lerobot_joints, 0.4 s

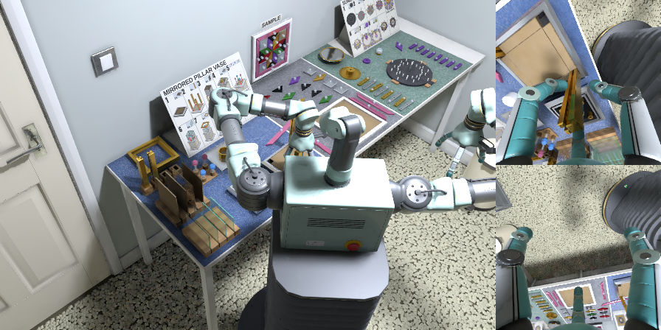R joints 122 88 -96 122 -132 145 70, 304 -451 255, 0 0 -100, 0 100 0, 142, tips 0 -82 147, 71 41 147, -71 41 147. L joints 93 23 -98 117 -121 99 -68, 406 55 107, 0 0 -100, -65 -76 0, 39, tips 0 28 147, 24 -14 147, -24 -14 146. Torso joints 313. Base. Camera -768 202 1329, 68 3 -73, 5 -100 1
{"right_j1.pos": 122.3, "right_j2.pos": 88.0, "right_j3.pos": -96.3, "right_j4.pos": 122.2, "right_j5.pos": -132.0, "right_j6.pos": 144.5, "right_j7.pos": 69.6, "right_grip.pos": 100, "right_thumb_x.pos": 0.0, "right_thumb_y.pos": -81.9, "right_thumb_z.pos": 146.7, "right_index_x.pos": 70.7, "right_index_y.pos": 40.8, "right_index_z.pos": 146.7, "right_middle_x.pos": -70.7, "right_middle_y.pos": 40.8, "right_middle_z.pos": 146.7, "left_j1.pos": 93.2, "left_j2.pos": 23.2, "left_j3.pos": -98.0, "left_j4.pos": 116.7, "left_j5.pos": -121.1, "left_j6.pos": 99.3, "left_j7.pos": -68.0, "left_grip.pos": 28, "left_thumb_x.pos": 0.0, "left_thumb_y.pos": 27.6, "left_thumb_z.pos": 146.9, "left_index_x.pos": 24.1, "left_index_y.pos": -13.9, "left_index_z.pos": 146.6, "left_middle_x.pos": -24.0, "left_middle_y.pos": -13.7, "left_middle_z.pos": 146.3, "t1.pos": 313.0, "forward.pos": 0.0, "left.pos": 0.0, "turn_left.pos": 0.0}

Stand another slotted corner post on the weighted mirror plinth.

{"right_j1.pos": 122.3, "right_j2.pos": 87.9, "right_j3.pos": -96.3, "right_j4.pos": 122.3, "right_j5.pos": -132.0, "right_j6.pos": 144.5, "right_j7.pos": 69.8, "right_grip.pos": 100, "right_thumb_x.pos": 0.0, "right_thumb_y.pos": -81.8, "right_thumb_z.pos": 146.7, "right_index_x.pos": 70.7, "right_index_y.pos": 40.8, "right_index_z.pos": 146.8, "right_middle_x.pos": -70.7, "right_middle_y.pos": 40.8, "right_middle_z.pos": 146.8, "left_j1.pos": 102.0, "left_j2.pos": 32.2, "left_j3.pos": -93.8, "left_j4.pos": 120.3, "left_j5.pos": -113.0, "left_j6.pos": 105.5, "left_j7.pos": -68.5, "left_grip.pos": 28, "left_thumb_x.pos": 0.0, "left_thumb_y.pos": 27.6, "left_thumb_z.pos": 147.0, "left_index_x.pos": 24.3, "left_index_y.pos": -13.3, "left_index_z.pos": 146.8, "left_middle_x.pos": -23.9, "left_middle_y.pos": -13.8, "left_middle_z.pos": 146.3, "t1.pos": 313.0, "forward.pos": -0.1, "left.pos": 0.1, "turn_left.pos": 0.0}
